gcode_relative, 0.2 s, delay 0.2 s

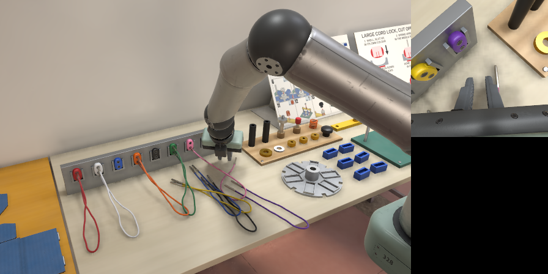R 192 -547 27, -32 -39 -87, -77 64 0, 19. Camera 663 232 606, -40 -77 -49, -89 46 0

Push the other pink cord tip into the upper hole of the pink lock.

G91 G1 X-10.4 Y8.3 Z-1.2
